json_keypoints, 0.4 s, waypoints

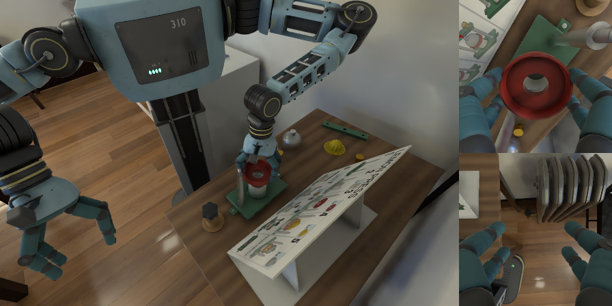R 444 -277 260, 49 10 -86, 20 -98 0, 69, tips 19 -43 131, 19 42 131, -19 43 131, -19 -42 131. L 345 128 122, 10 -9 -99, -67 -74 -1, 74, tips 19 45 131, 19 -45 132, -19 -45 132, -19 46 132. Base. Camera 677 -77 620, -64 23 -73, 42 91 -7
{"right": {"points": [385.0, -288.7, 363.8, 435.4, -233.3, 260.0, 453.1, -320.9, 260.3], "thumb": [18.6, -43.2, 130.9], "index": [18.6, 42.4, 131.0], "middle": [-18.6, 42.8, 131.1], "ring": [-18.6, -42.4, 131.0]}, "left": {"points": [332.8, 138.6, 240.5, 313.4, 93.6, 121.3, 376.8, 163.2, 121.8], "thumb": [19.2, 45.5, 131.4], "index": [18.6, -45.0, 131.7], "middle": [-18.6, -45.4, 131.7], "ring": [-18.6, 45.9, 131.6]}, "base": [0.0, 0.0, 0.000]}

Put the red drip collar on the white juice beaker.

{"right": {"points": [384.9, -288.8, 363.9, 435.3, -233.5, 260.1, 452.9, -321.0, 260.4], "thumb": [18.6, -42.7, 131.4], "index": [18.6, 43.3, 130.6], "middle": [-18.6, 42.8, 130.6], "ring": [-18.6, -43.3, 130.6]}, "left": {"points": [333.5, 139.9, 235.8, 319.0, 100.3, 116.6, 372.5, 159.0, 117.1], "thumb": [19.0, 36.6, 131.6], "index": [18.6, -29.4, 131.6], "middle": [-18.6, -29.8, 131.5], "ring": [-18.6, 29.3, 131.5]}}
